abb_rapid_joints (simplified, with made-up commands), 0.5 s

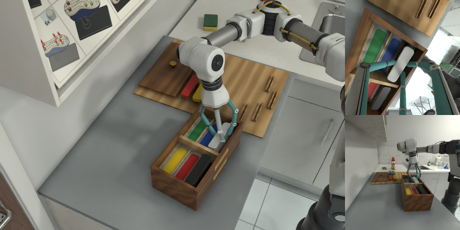R joints 80 47 -79 109 -82 99 79, 377 -120 112, -25 7 -97, -93 26 26, 34, tips 0 -30 200, 15 12 199, -17 12 199. Torso joints 418. Base. Camera 301 682 1087, 20 -64 -74, -96 -29 0
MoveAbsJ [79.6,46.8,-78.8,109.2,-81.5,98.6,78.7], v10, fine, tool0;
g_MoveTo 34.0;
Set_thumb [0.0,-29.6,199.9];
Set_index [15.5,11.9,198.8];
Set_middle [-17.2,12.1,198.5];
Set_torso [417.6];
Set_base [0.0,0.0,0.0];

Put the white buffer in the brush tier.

MoveAbsJ [79.5,46.8,-78.9,109.3,-81.8,98.4,78.7], v10, fine, tool0;
g_MoveTo 41.9;
Set_thumb [0.0,-33.5,200.0];
Set_index [18.4,13.5,198.7];
Set_middle [-20.0,13.6,198.5];
Set_base [0.1,-0.2,0.0];
